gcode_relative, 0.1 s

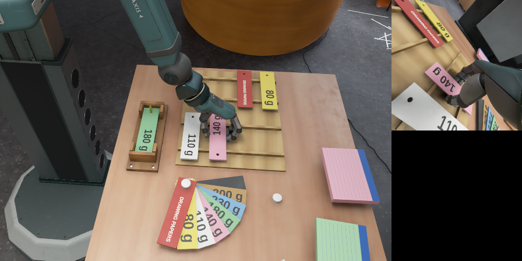R 134 597 845, 12 -3 -99, -3 100 -3, 40, tips 15 21 124, 21 75 125, 4 75 125. Base. Camera 754 577 1583, -65 -4 -76, -7 100 1

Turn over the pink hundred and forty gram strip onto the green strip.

G91 G1 X-0.1 Y-0.7 Z12.2 A0.0 B0.4 C-0.5 S24.5
M100 (index) -0.4 -1.3 0.3
M100 (middle) 0.0 -1.8 0.2
